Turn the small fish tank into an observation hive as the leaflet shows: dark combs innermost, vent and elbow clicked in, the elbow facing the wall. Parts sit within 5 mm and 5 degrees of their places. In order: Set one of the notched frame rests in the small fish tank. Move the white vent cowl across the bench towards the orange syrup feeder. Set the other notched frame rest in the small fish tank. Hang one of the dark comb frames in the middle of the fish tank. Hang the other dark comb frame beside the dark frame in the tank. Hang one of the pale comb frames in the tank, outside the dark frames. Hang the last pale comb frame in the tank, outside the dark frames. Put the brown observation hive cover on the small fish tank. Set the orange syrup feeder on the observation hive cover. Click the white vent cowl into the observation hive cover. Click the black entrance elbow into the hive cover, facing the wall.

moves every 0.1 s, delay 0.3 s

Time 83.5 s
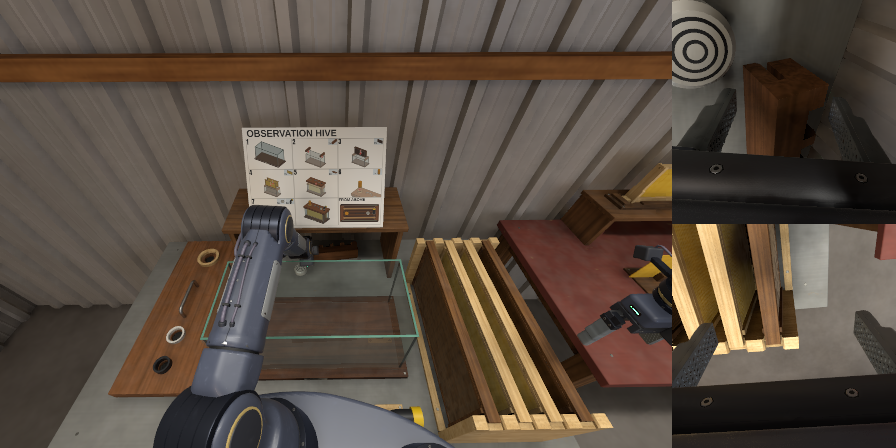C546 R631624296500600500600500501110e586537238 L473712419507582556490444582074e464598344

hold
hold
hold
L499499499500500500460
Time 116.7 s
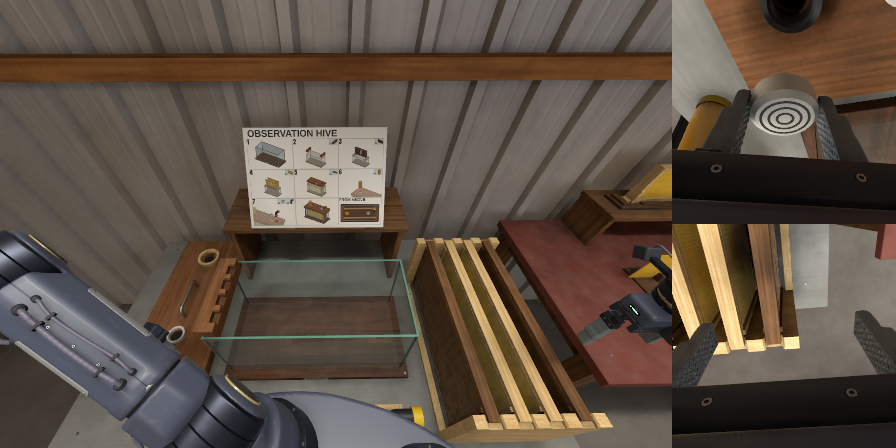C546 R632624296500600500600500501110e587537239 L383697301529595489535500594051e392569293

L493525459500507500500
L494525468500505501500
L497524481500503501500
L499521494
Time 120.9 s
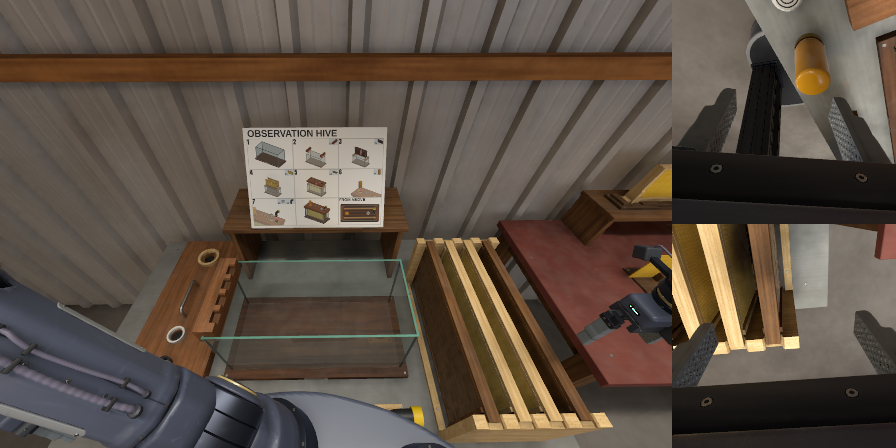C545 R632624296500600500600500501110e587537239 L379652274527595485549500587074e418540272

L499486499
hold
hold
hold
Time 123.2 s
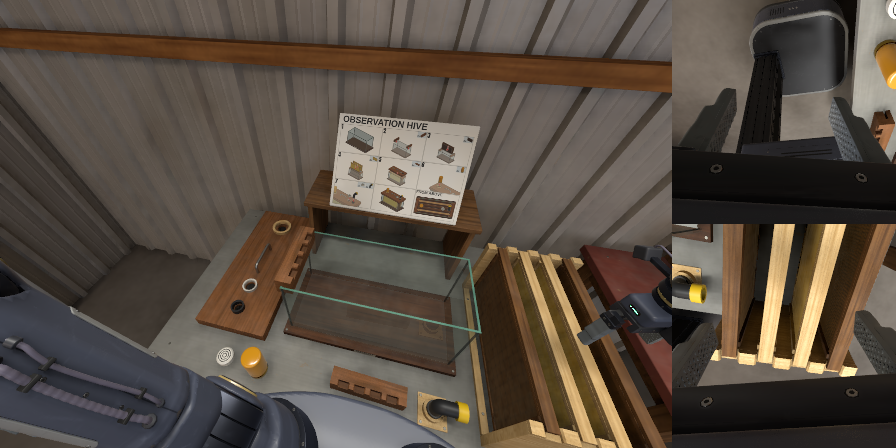C546 R631624296500600500600500501110e586537239 L379638274528595485549500587074e425537269

hold
R489507499499496500466 L505498511501506501500
R476515498499492499500 L511495523503512501500
R465522498498488498500 L515493532504516502500
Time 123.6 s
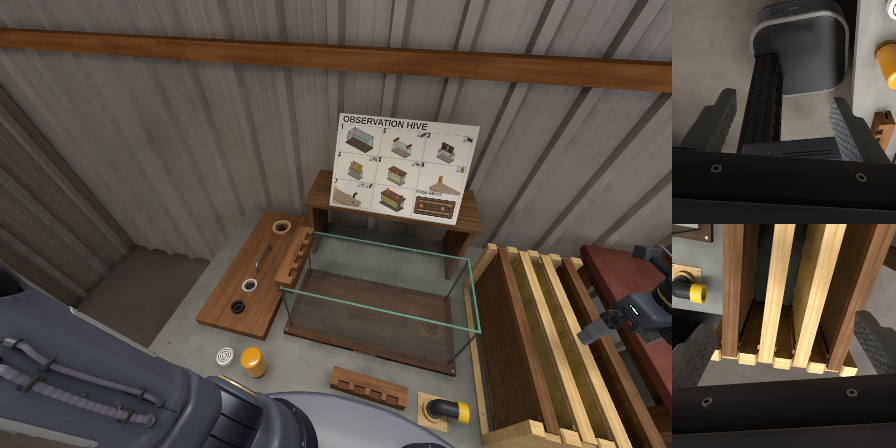C545 R632624296500600500600500501110e587537239 L379638274528595485549500587074e425537270

R458526498498486498500 L516493535505517502500
R456528498498485498500 L516493536505518502500
R455529497498485498500 L516493536504518502500
R454529497498484499500 L517493536504518502500
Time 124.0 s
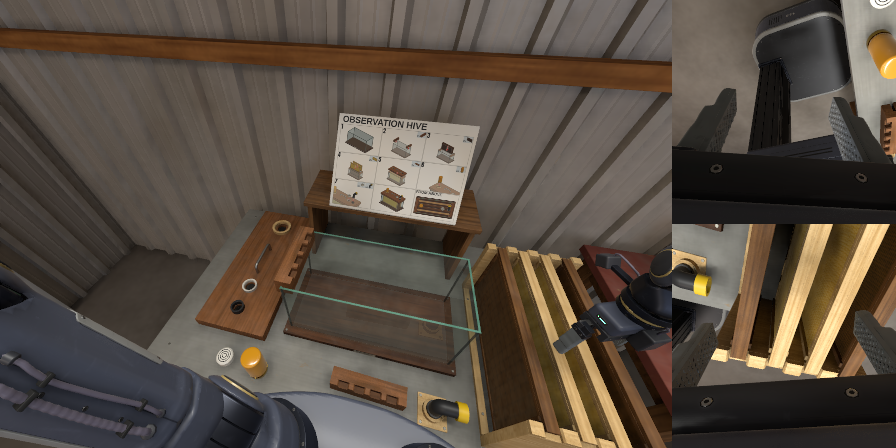C545 R618633296503600497598498517096e585537237 L384635286522596484567497574074e430535267

R454528497497484499500 L517493537505518501500
R455528498498485498500 L516493536505518501500
R455529498498485498500 L516493537505518502500
R456528497498485499500 L516493536505518502500
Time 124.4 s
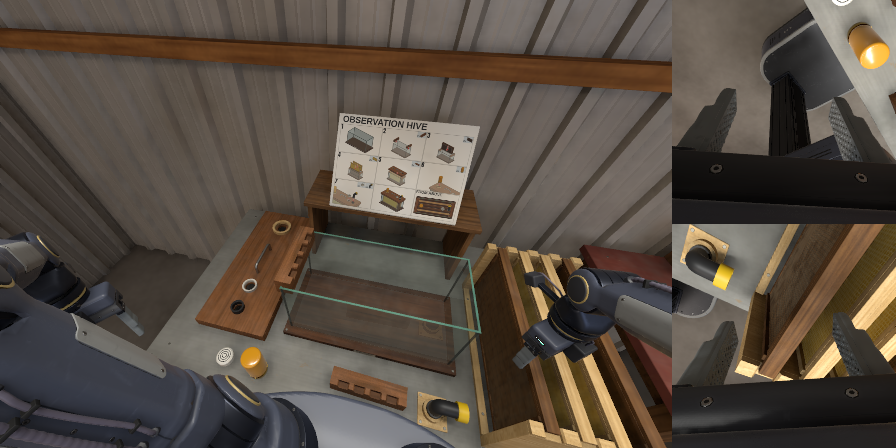C545 R598645295507600495592496540076e585537239 L391633302515598485584495553074e432534265

R455528498497484499500 L517493537505518502500
R455528499498484499500 L517493536505518501500
R455528499498485499500 L517493536504518501500
R454529499498485498500 L517493537504518502500
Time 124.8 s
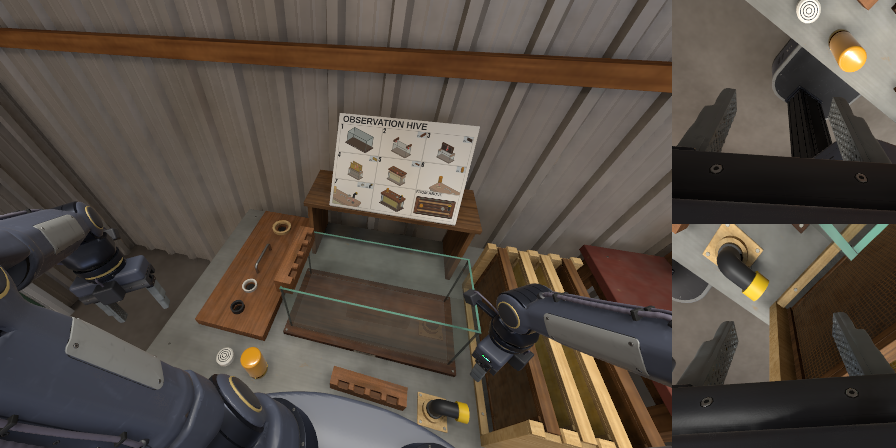C545 R579658295511599493580495560076e586539252 L399630318508599489596495528074e430535266

R455530500497484498500 L517493537505518502500
R455530502497484499500 L517493537505518502500
R456529502498485499500 L516493535505517502500
R456529501498484499500 L515493531505515501500
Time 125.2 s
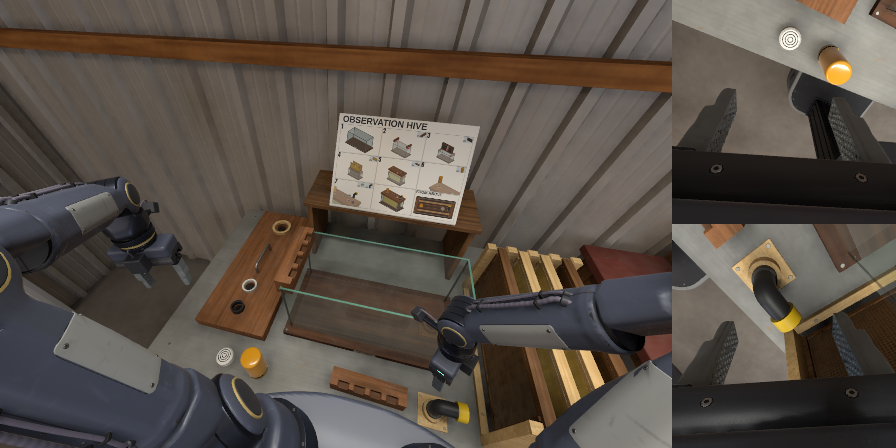C546 R559671294516598492563496577076e579544276 L406627334503600494600497501074e426536270

R456529502498484499500 L512494524504513501500
R457528502498485499500 L508496513502507501500
R459528500498486499500
R466523499498488499500 L501499499
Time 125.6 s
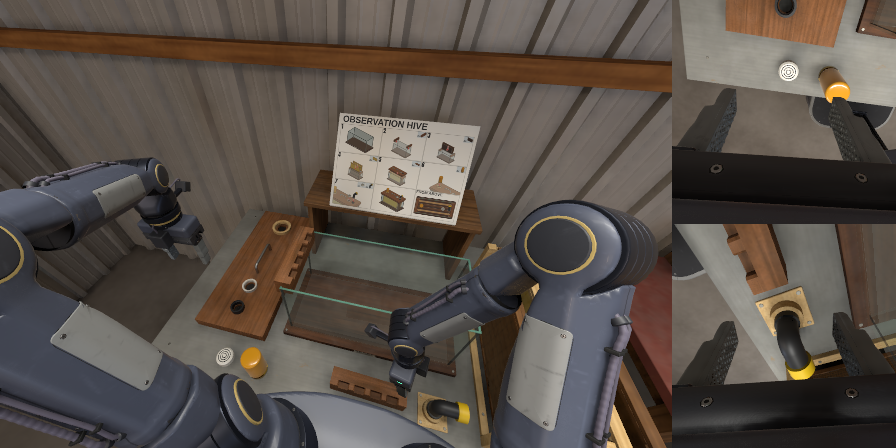C546 R540684296520598493544498590076e560555297 L412624348500600499598499478074e423538275

R475517499499491499500
R487508499500495500500
hold
hold
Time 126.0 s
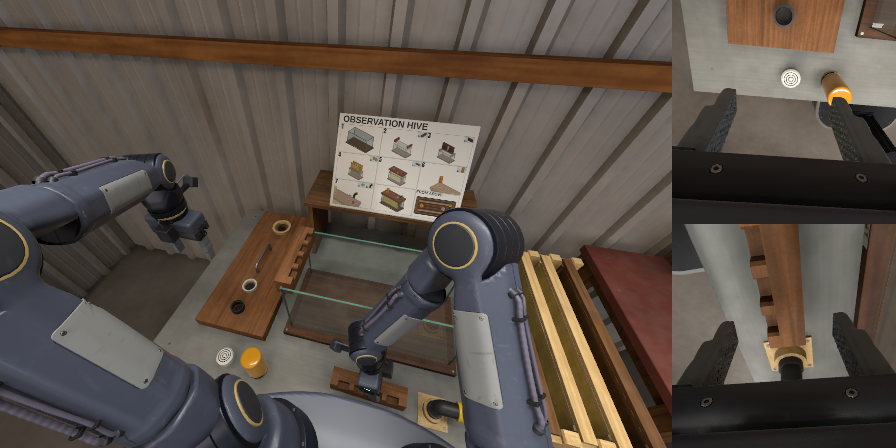C546 R526694296524597493527500596076e543565305 L413624349500600500597500476074e423538276

hold
hold
hold
hold
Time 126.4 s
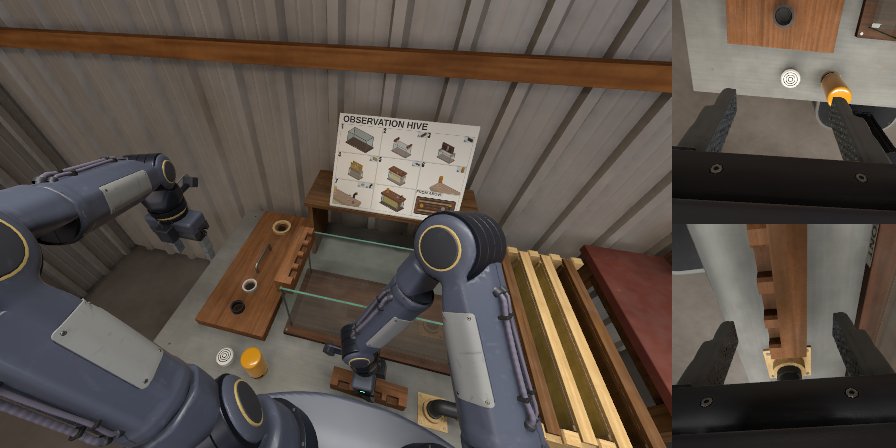C546 R524695296523597494526500597076e542566305 L413624349500600500597500476074e423538276

L501498498
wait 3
R500511500
R499522500500501500500
R498527499e487524513
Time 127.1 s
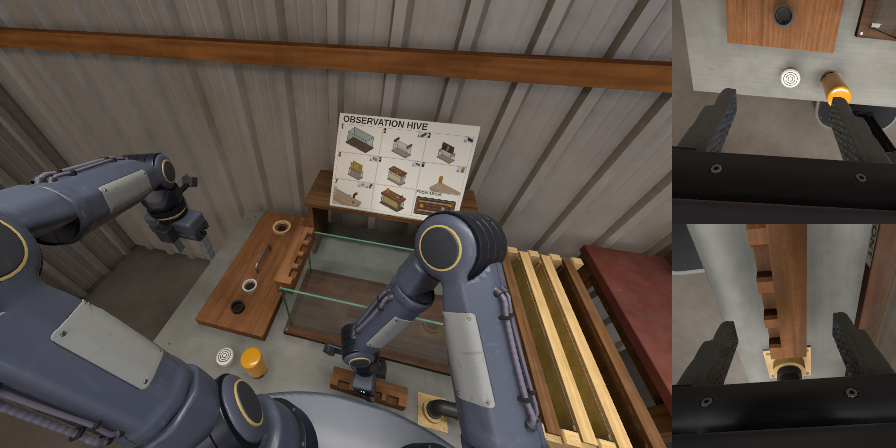C546 R524695296523597494526500597076e542566305 L413624349500600500597500476074e423538276

R499527499e487525512
R500525499500500500500e486522509
R500523499e486520506
R500522499e489519506
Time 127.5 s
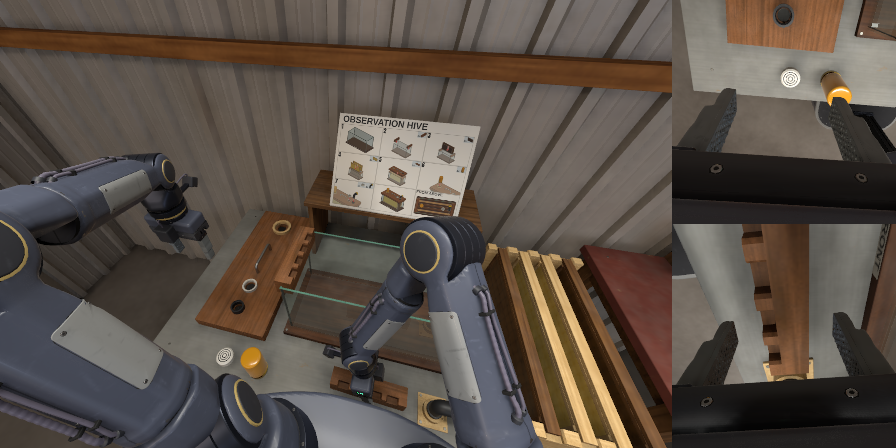C546 R524704296523597493526500596076e536576310 L413624349500600500597500476074e424538276

R501519499e489517504
R501511500e493509502
Re496503500
hold
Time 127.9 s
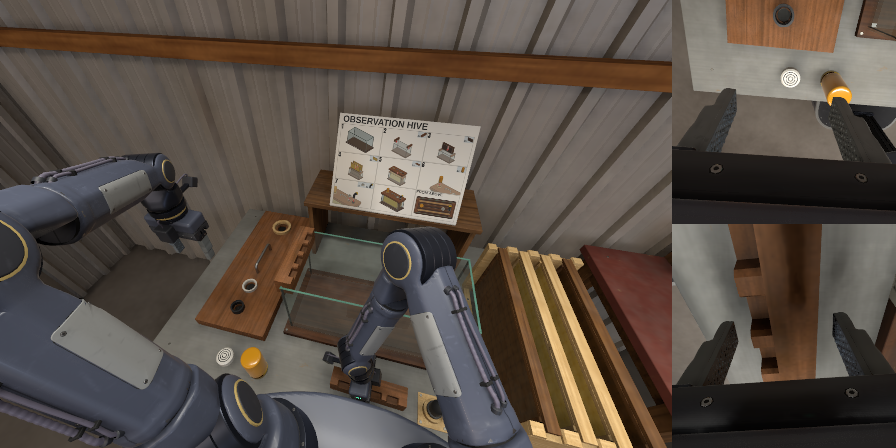C546 R524714296524597493527500596076e531584313 L413624349500600500597500476074e424538276

R501499499500500500460
R501500499500500500460
R500500499500500500460
R500499499500500500460
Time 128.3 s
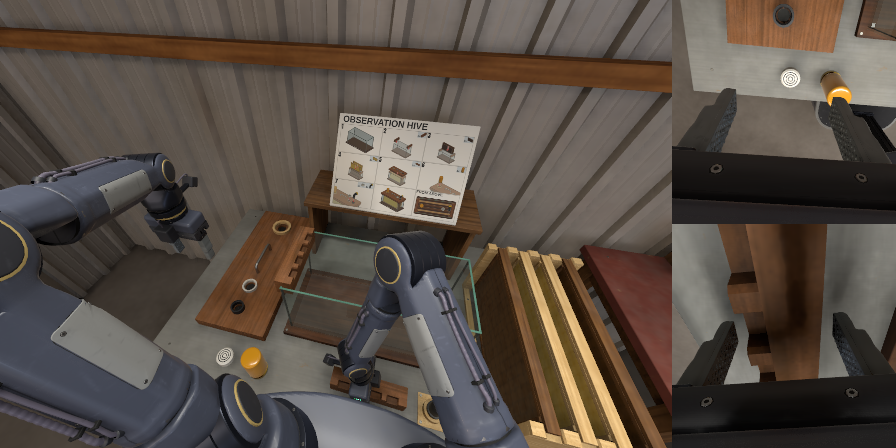C546 R524716296524597493526500596076e530584313 L413624349500600500597500476074e424538276

R501499499500500500460
R501499499500500500490
R501499499500500500490
R500499499500500500490
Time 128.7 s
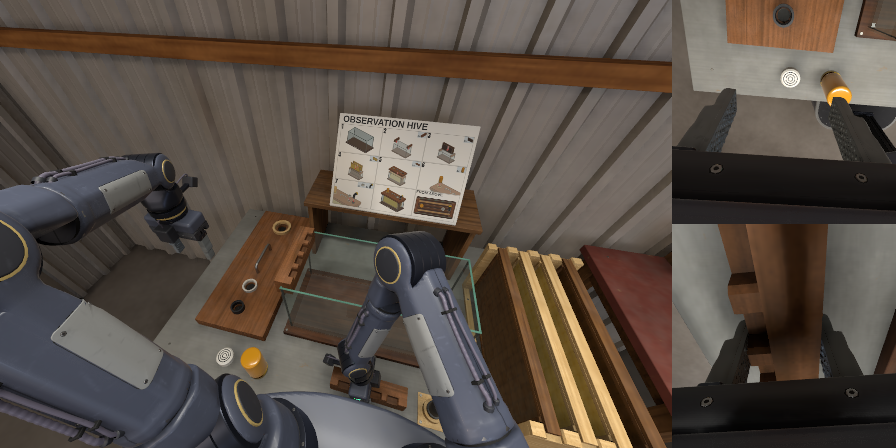C546 R524716296524597493526500596047e530585313 L413624349500600500597500476074e423538276

hold
hold
R501499499
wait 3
R501488499
R501477499
R501470500
R502467502500501500500
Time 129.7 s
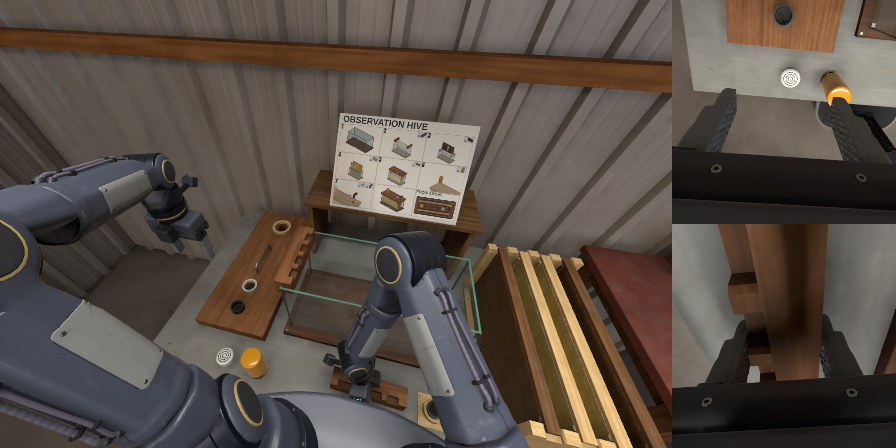C546 R524716296524597493526501596047e531583312 L413624349500600500597500476074e424538276

R504460504499504500500
R507454505499506501500
R510450504499507501500
R511449502500508500500
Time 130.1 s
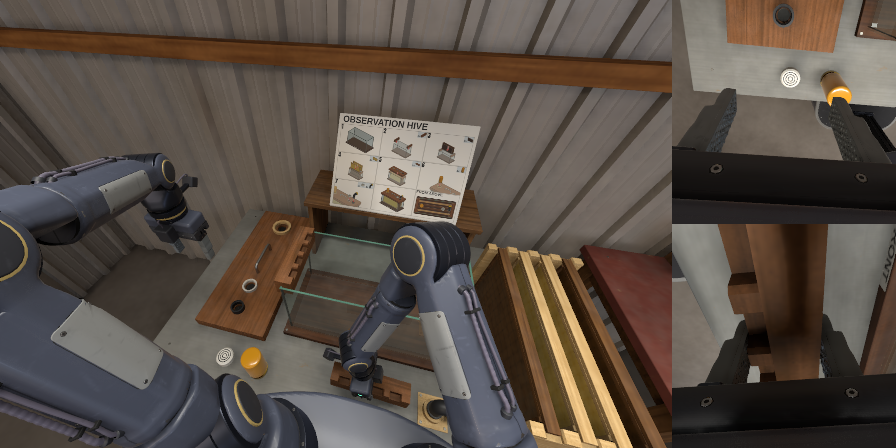C546 R524702297523597493528501596047e541571308 L413624349500600500597500476074e424538276

R511449500500509500500
R513449498501510500500
R515449497501511501500
R516450497501512501500
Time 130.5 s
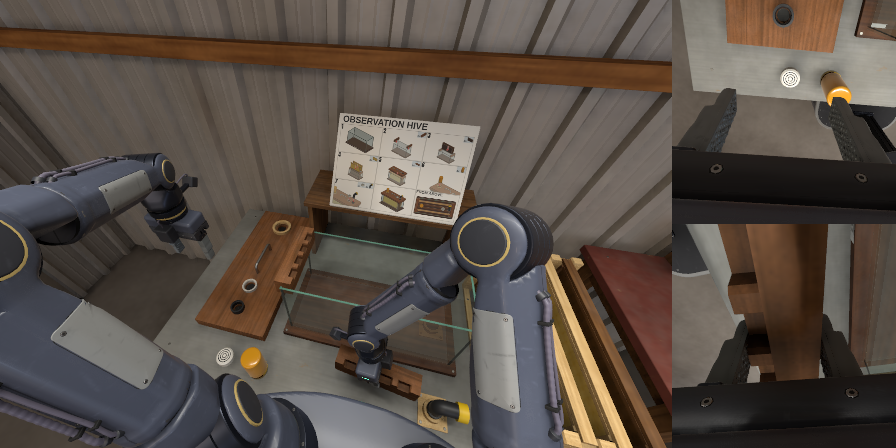C546 R528681299522597490538501592047e558555297 L413624349500600500597500476074e423538276

R518450498501513501500
R520452500501515501500
R523458505500517501500
R525467509500517500500
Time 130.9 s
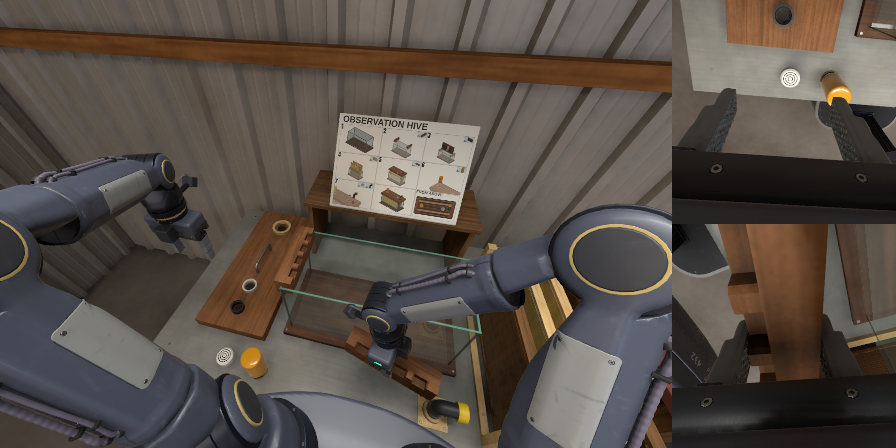C546 R534659298518598488553501585047e572543278 L413624349500600500597500476074e423538276

R527474514500518500500
R528481516500518499500
R530487519499518499500
R530492519499518499500
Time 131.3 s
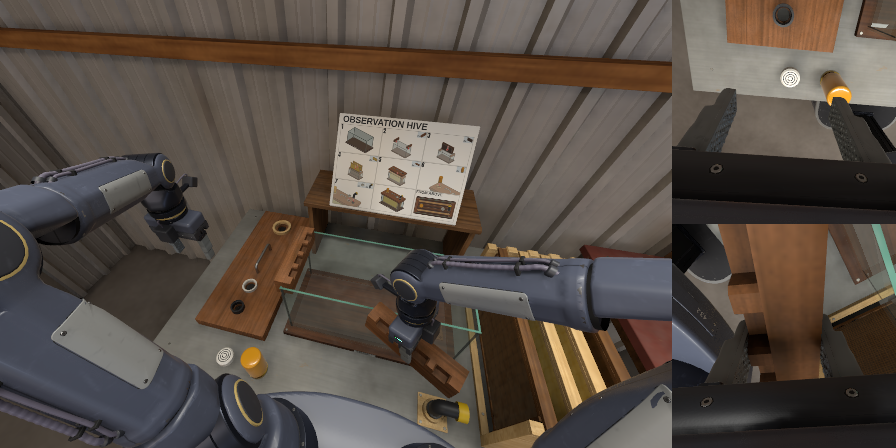C546 R544643301514598484572501569047e579539263 L413624349500600500597500477074e423538276

R531495521499518498500
R532497521499518498500
R535498522499518499500
R536498522500517499500
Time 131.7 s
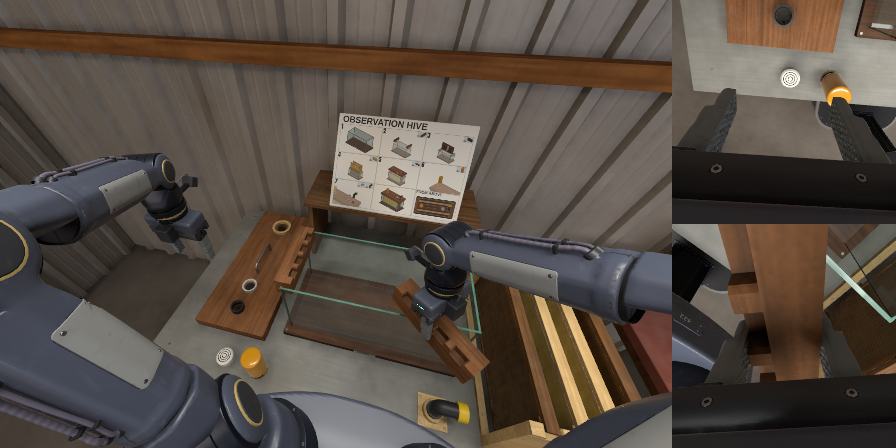C546 R557638309509597479588501547047e582540263 L413624349500600500597500476074e423538276

R539499523500518499500e512510513
R540500524500518499500e512512515
R543500524500518500500
R544500525500518500500
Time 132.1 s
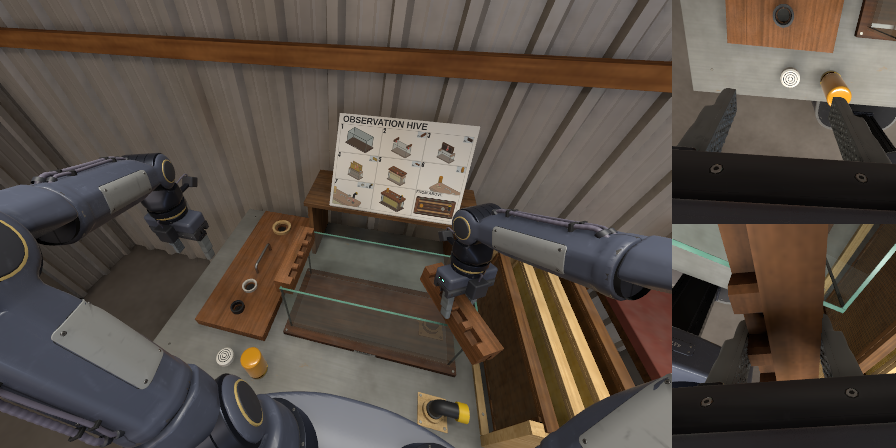C546 R572637319505597476598500522047e586543268 L413624349500600500597500476074e423538276

R542501523500517499500
R541501522500517499500
R534500518500514500500
R525500513501510500500
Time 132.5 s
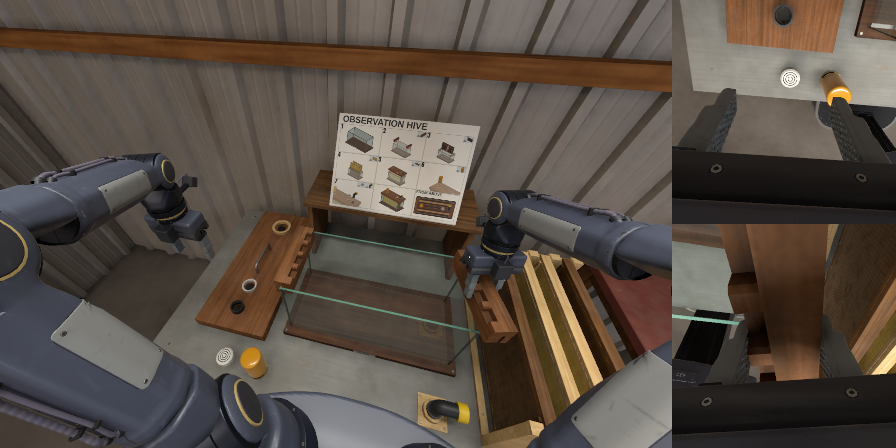C546 R590638330498597475600500494047e590549275 L413624349500600500597500476074e423538276

R514500507
hold
hold
R499498499
